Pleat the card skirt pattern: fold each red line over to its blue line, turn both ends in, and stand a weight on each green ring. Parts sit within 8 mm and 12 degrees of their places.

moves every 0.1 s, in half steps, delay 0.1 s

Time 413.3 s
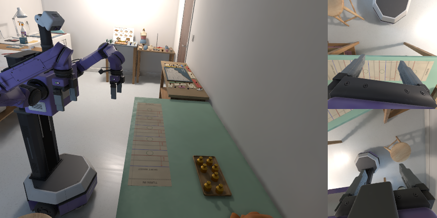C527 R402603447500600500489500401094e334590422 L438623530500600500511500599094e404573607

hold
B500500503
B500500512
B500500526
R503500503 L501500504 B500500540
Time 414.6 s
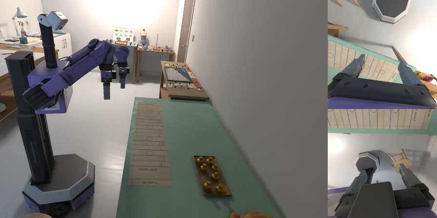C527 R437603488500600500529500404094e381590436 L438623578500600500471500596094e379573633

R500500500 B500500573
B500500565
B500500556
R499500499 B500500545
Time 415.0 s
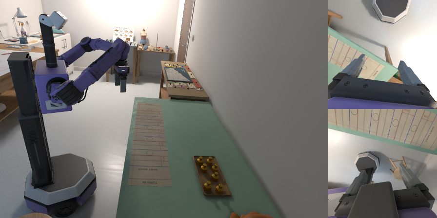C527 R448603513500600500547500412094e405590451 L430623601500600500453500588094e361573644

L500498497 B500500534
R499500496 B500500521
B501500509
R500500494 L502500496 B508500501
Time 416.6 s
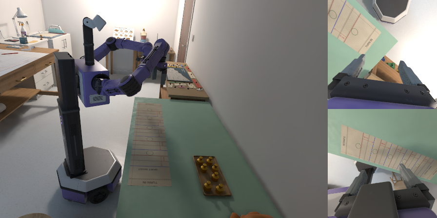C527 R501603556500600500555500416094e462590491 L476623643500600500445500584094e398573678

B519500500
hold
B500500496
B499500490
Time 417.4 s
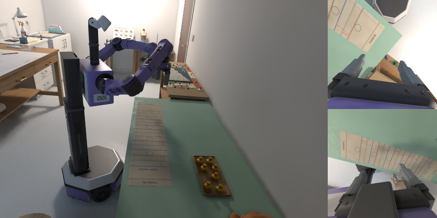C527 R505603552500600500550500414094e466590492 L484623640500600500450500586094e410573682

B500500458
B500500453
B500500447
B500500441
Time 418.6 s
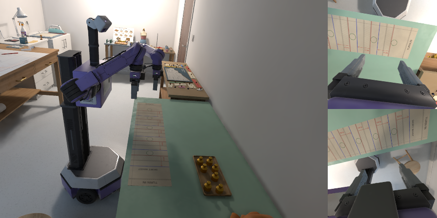C527 R467603491500600500499500400094e405590460 L495623577500600500501500600094e452573652

B500500411
B500500411
B500500410
B500500410
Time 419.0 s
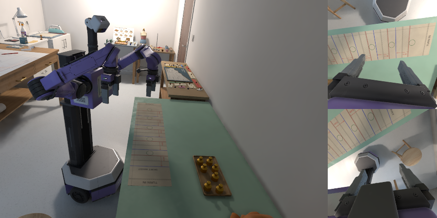C527 R439603472500600500473500404094e372590457 L488623547500600500526500596094e465573631

B500500410
B500500411
B500500412
B500500413
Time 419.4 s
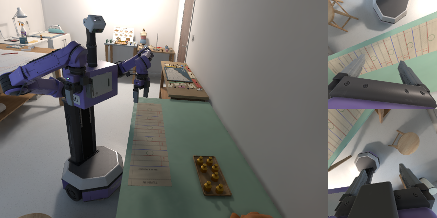C527 R407603459500600500450500414094e339590463 L474623520500600500550500586094e473573607

B500500415
B500500418
B500500422
B500500426
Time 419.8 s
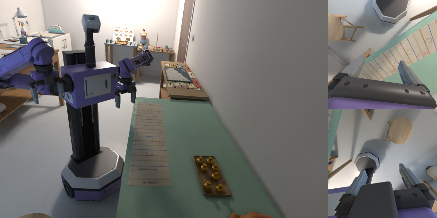C527 R375603456500600500430500428094e309590476 L454623499500600500569500572094e475573583

B500500429
B500500433
L501498501 B500500438
B500500443
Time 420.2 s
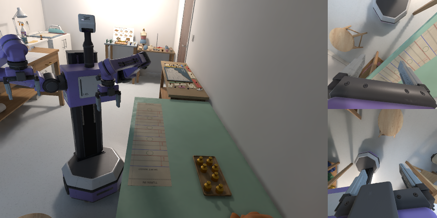C527 R348603459500600500417500444094e287590492 L435623485500600500583500557094e471573563

B500500448
B500500453
B500500459
R503500500 B500500465
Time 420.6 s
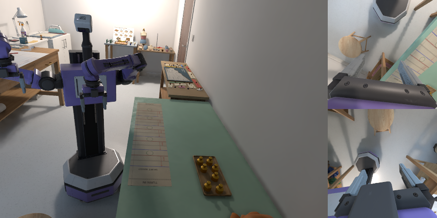C527 R330603464500600500410500456094e273590507 L419623478500600500590500544094e466573549

L503500500 B500500471
B500500478
B500500484
R503500500 L504500502 B500500491
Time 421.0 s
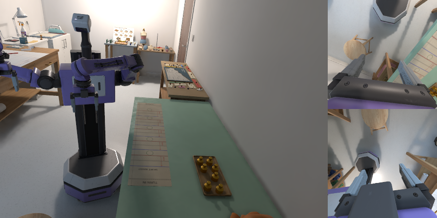C527 R320603468500600500407500463094e267590516 L410623475500600500593500537094e462573541

hold
hold
hold
L500500500
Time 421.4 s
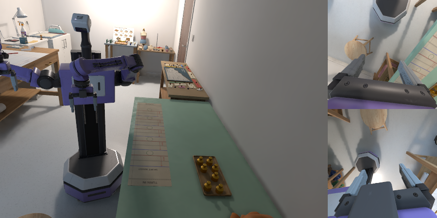C527 R319603469500600500407500465094e265590518 L409623475500600500593500536094e462573540

hold
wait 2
R503502500501498501500
R507508505504492502500
R512516508511482503500
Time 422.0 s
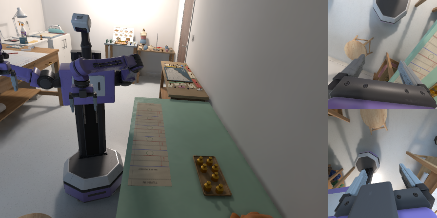C527 R319603469500600500407500464094e266590518 L409623475500600500593500536094e462573540

R521526511518472502500
R528534515525462504500
R535544520532452503500e522478482
R540552526540442501500e528474477
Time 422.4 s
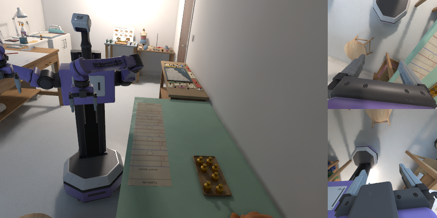C527 R323607471497599510413502450094e267589516 L409623475500600500593500536094e462573540

R544562533547436497500e534472472
R551568540554430494500e541474465
R555572547561426487500e547476459
R560574556569424477500e554480452
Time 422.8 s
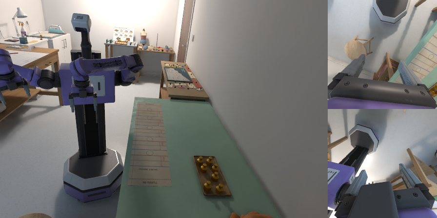C527 R329617476490594532435519426094e272584512 L409623475500600500593500536094e462573540

R568574565576428467500e560484447
R581570575584434455500e567492440
R599562583588446442500e573500435
R626550588595464428500e580512431
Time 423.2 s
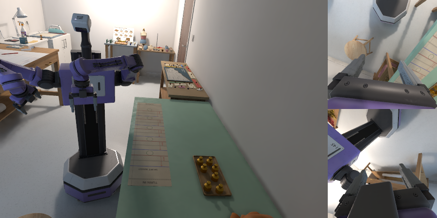C527 R340628486486576564472559424094e281581504 L409623475500600500593500536094e462573540

R660534587596490419500e585526427
R701516575597520410500e589542425
R734498550591550410500e589558428
R756490514581576417500e584570435
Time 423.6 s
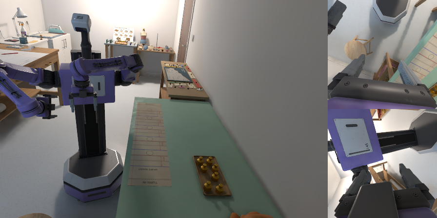C527 R365633499506536593510593464094e295584493 L409623475500600500593500536094e462573540

R757494474569594433500e579578443
R747508440558604451500e571584453
R728532416551606469500e565588461
R706560404542604486500
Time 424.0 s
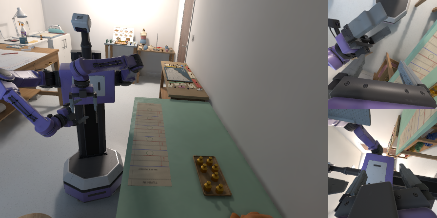C527 R404633496553490584535593490094e308595483 L410623475500600500593500536094e462573540

R681586401537598501500
R655610408532590514500
R626628421527580524500
R601638439523568531500
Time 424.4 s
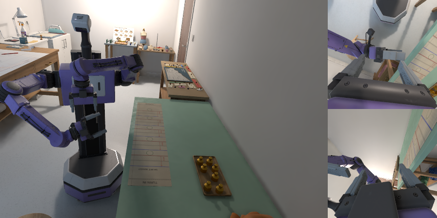C527 R432646482586476545531595491094e318609479 L410623475500600500593500536094e462573540

R579638456520556533500
R562630473519544535500
R547616486516534532500
R534598496513524529500e518544505
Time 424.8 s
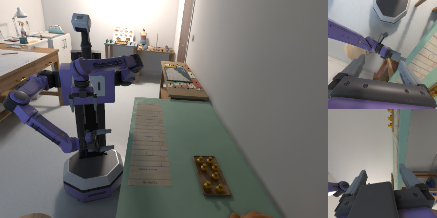C527 R445667475598488516513599495094e325621478 L409623475500600500593500536094e462573540

R521574499509518522500
R513548502506510516500
R506526500503506509500
hold
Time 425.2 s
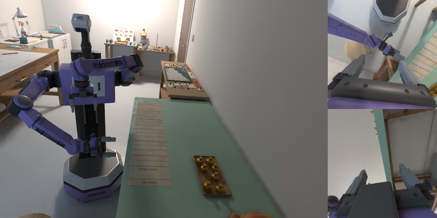C527 R449678475600499507501600500094e328627479 L409623475500600500593500536094e462573540

hold
R500500500
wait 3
L503500500500498500500
L511498498499492499500
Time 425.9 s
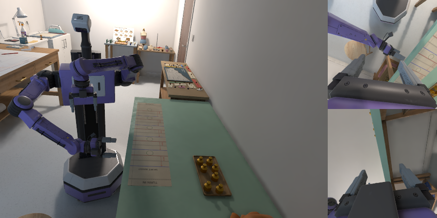C527 R449679475600500506500600500094e328627479 L409623475500600500593500536094e462573540

L526498495499482499500
L540496493496468498500
L557496491496456498500
L571494488494444497500
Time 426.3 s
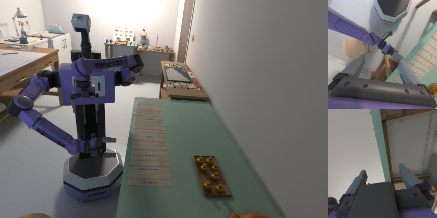C527 R449679475600500506500600500094e328627479 L412623474501600499590500543094e463573541

L588494489494432497500
L602494490492420497500
L618494492492408497500
L632496495490398498500
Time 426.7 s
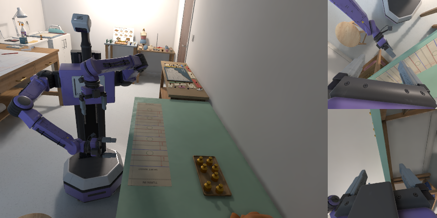C527 R449679475600500506500600500094e328627479 L425622472503600497571500570094e469573544

L643498501489388500500
L651502507489380500500
L658506517487374501500
L663510526487368501500
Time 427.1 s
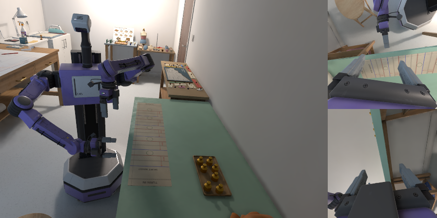C527 R449679475600500506500600500094e328627479 L446621472506600494521505598094e479573551

L664516536487362504500
L664522544486358505500
L662530554487354507500
L656536562487354507500
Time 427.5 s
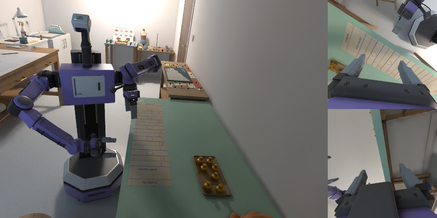C527 R449679475600500506500600500094e328627479 L471623476510599492451511587094e490576561

L649542569488354508500
L639550576488354508500
L629556580490356510500e549540580
L617560582490360510500e544542579
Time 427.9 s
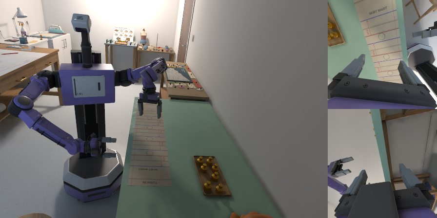C527 R449679475600500506500600500094e328627479 L495630486511599494404512526094e500581573

L603564584491366511500e538544579
L589568584493372510500
L576568582495378510500
L565570576497384508500
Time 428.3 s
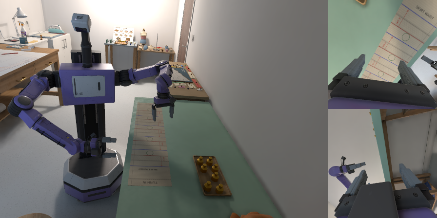C527 R449679475600500506500600500094e328627479 L512639499509600496411506454094e507588586

L553568571498392510500
L541564565498402510500
L533560559500412508500e510542548
L525554553500422508500e507538543
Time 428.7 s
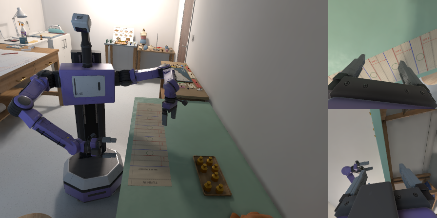C527 R449679475600500506500600500094e328627479 L522650511505600498453501412094e510597595

L518548546501432507500e504532537
L513540537500444506500e503528530
L509534530501456504500
L506524521500466503500
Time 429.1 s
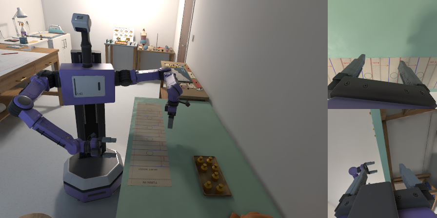C527 R449679475600500506500600500094e328627479 L525658519501600499490500400094e511603602

L502516514501478501500
hold
hold
hold
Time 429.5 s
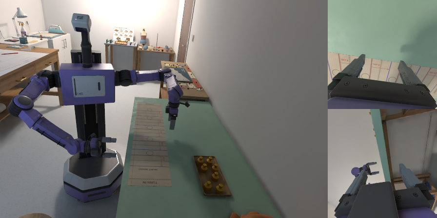C527 R449679475600500506500600500094e328627479 L526661521500600500506500400094e511605604

hold
L500506500500500497500
L499516501500500492500
L497536503501500483500
L494552503501500475500
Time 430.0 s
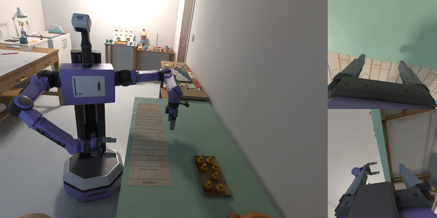C527 R449679475600500506500600500094e328627479 L526662521502600500506500400094e511605604

L494564503503500468500
L494566503501500466500
L494554503501500472500
L494540503499500479500
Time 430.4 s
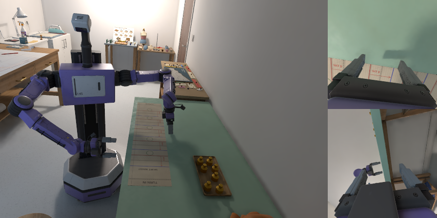C527 R449679475600500506500600500094e328627479 L525671522517599501506500400094e512607604

L496522501
hold
hold
hold
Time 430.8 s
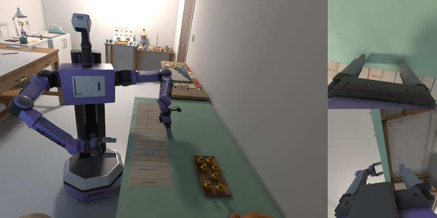C527 R449679475600500506500600500094e328627479 L524676522525597501506500400094e512607604

hold
L500502500
L500506500
L500510500
L500514500
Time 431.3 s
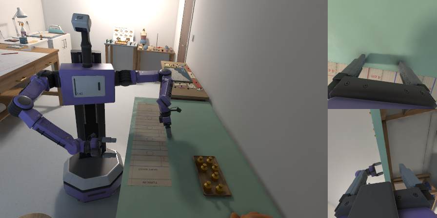C527 R449679475600500506500600500094e328627479 L524676522526597501506499400094e512607604

L500514500
L500500500
hold
hold
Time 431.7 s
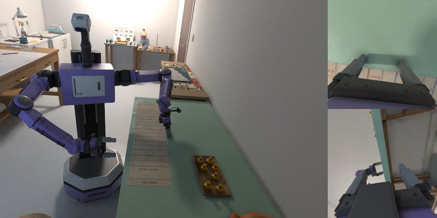C527 R449679475600500506500600500094e328627479 L524677522526597502506500400094e512607603

hold
hold
hold
R498500504500500500460 L499502499501500499500
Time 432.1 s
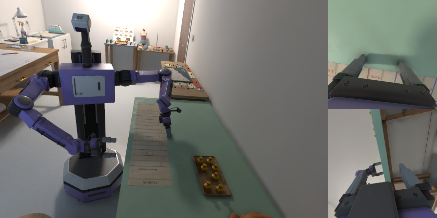C527 R449679475600500506500600500094e328627479 L524677522526597501506500400094e512607604

R497500508500500500460
R492500518500500500460 L494502497
R488500525500500500476 L489502497
R486500532 L477502496
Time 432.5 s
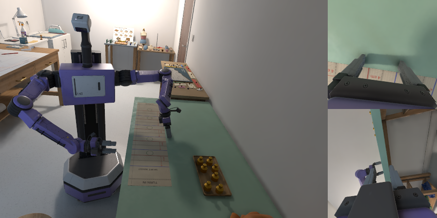C527 R448679477600500506500600500030e327627479 L524677522526596502506500400094e512607603

R485500536 L465502497
R483498538 L456502497
R483498538 L451504497
R483498538 L448504497
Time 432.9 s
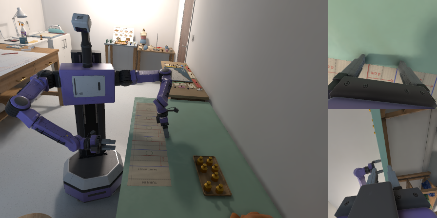C527 R446679483600500506500600500030e324628479 L519677521527596502506500400094e512606602

R484500539 L449504498
R484500539500500500500 L452504498
R484500539 L455504498
R483498538 L463504499
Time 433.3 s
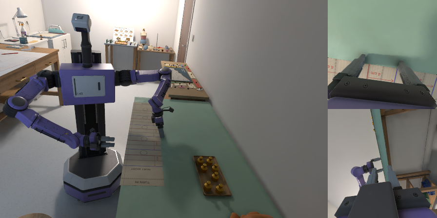C527 R443679488600500506500600500030e321629479 L512677521527596502506500400094e512605601

R484498539 L473502498
R483498538 L486498499
R484500539 L496488498
R484500539 L504462499
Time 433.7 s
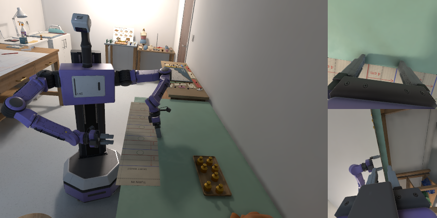C527 R441678494600500506500600500030e318630480 L508677521526596502506500400094e512604599

R484498539 L509436495500502500500
R483498538 L522420477499508496500
R483498538 L537420455497514491460
R484500539e493502501 L558436424496524487460
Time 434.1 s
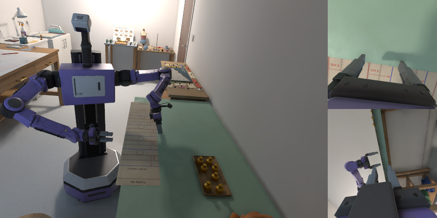C527 R438678500600500506500600500030e316631480 L510668519527596501504500400094e511602600

R484500539 L576456399495532483460
R484500539 L588474383494536481500
R484500539 L594482375492540480500
R483500538500502500500 L597484372491540478460
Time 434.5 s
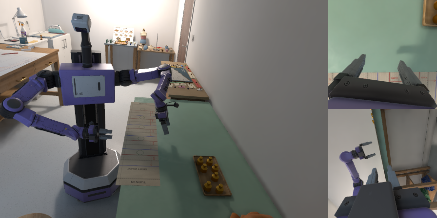C527 R436678506600500506500600500030e315632481 L522661504534594494488498401076e510596592

R484498539 L597486369491542478481
R484498539 L598486371491542478500
R484500539 L597486369491542478500
R484500539 L595486370492540477500
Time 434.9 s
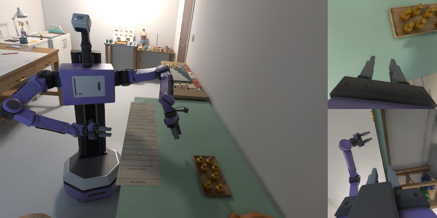C527 R433678512600500505500600500030e313634481 L537659485541589483467497406042e507594578

R483500538 L595486370492540477500
R483498538 L592486373491540478500
R483498535 L587488379491538478500
R488498531 L570490402492532483500
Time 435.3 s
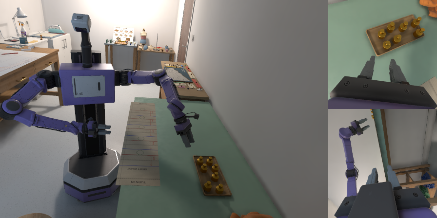C527 R431678518600500505500600500030e312635482 L551656465546584470447499415042e503598562

R491500522 L552494427493524487500
L531496457
L516498479497506494500
hold
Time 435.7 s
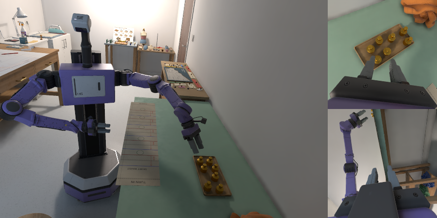C527 R429678522600500505500600500030e311636482 L559655453547580462437500422042e496605549

hold
hold
hold
B501500500
B508500500
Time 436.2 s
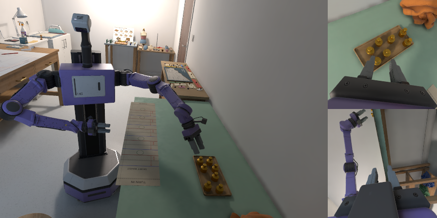C527 R429678522600500505500600500030e311636482 L560655453548579462437501422042e495606548

B520500500
B536500501
B549500501
B558500502
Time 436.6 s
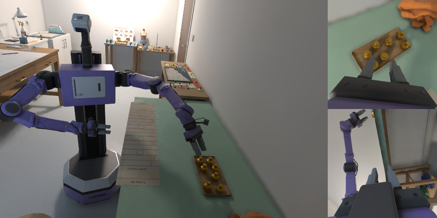C527 R432678516600500505500600499030e314636475 L562654447548579462437500422042e498606542

B562500502
B563500502
B559500501
B551500501
